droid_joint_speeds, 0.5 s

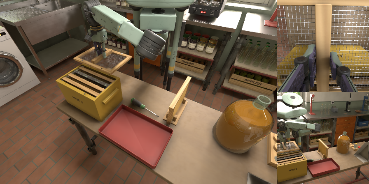R joints -1 114 62 122 55 99 -105, 348 -314 249, 1 0 -100, 42 91 0, 21. Torso joints 601. Base. Camera 1078 -5 686, -70 -9 -71, -12 99 -1

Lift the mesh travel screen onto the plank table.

[0.19, -0.18, 0.15, 0.40, 0.19, -0.18, -0.45, 0.90, -0.002, 0.000, 0.000, 0.000]
